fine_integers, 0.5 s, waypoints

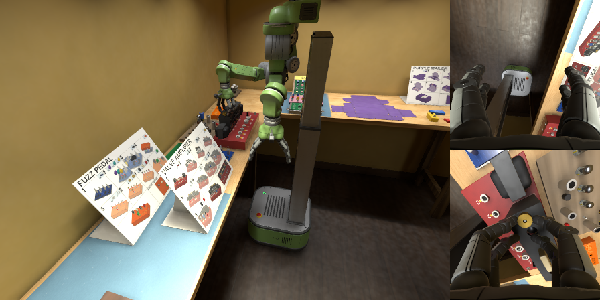R 367 107 187, -1 -3 -100, 91 -41 0, 23, tips 18 -19 147, 18 20 147, -18 18 147, -18 -18 147. L 44 574 203, 0 0 -100, 99 12 0, 126, tips 18 74 147, 18 -74 147, -18 -74 147, -18 74 147. Base. Camera -44 1382 722, 28 -81 -51, -95 -30 -4
36741,10731,18690,26191,16984,-475,2264,1815,-1873,14715,1842,1991,14687,-1842,1806,14678,-1842,-1812,14665,4422,57396,20340,20878,23466,29,12610,1842,7400,14658,1842,-7407,14654,-1842,-7408,14654,-1842,7407,14654,0,0,0

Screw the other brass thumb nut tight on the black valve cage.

35753,12154,18601,31236,2838,-621,185,1892,240,13779,1842,-875,13353,-1842,-907,13428,-1842,779,13421,4445,57407,20332,20882,23472,32,12610,1842,7401,14657,1842,-7408,14653,-1842,-7408,14653,-1842,7408,14653,1,1,-1
